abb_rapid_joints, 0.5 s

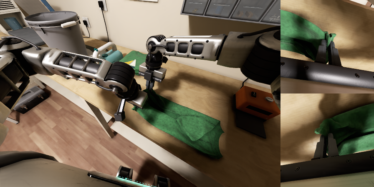R joints 95 1 -105 66 -71 80 80, 462 43 66, -15 4 -99, -32 -95 1, 6. L joints 85 39 -95 132 -116 82 77, 356 83 68, 29 -10 -95, 31 95 -1, 7. Torso joints 437. Base. Head 12 49. Camera 116 16 427, 64 14 -76, 21 -98 0
T_ROB_R: MoveAbsJ [94.5,1.1,-105.5,66.0,-70.5,79.7,80.0], vmax, fine, tool0;
T_ROB_R: g_MoveTo 6.4;
T_ROB_L: MoveAbsJ [84.7,38.6,-94.9,131.9,-116.1,82.1,77.3], vmax, fine, tool0;
T_ROB_L: g_MoveTo 7.2;
Set_torso [437.3];
Set_base [0.0,0.0,0.0];
Set_head [12.0,49.0];

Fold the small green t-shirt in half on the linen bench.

T_ROB_R: MoveAbsJ [99.1,8.1,-102.9,73.6,-67.5,83.4,80.9], vmax, fine, tool0;
T_ROB_R: g_MoveTo 7.1;
T_ROB_L: MoveAbsJ [90.4,31.3,-89.6,129.6,-104.9,87.2,80.6], vmax, fine, tool0;
T_ROB_L: g_MoveTo 7.1;
Set_torso [438.4];
Set_head [12.0,49.1];
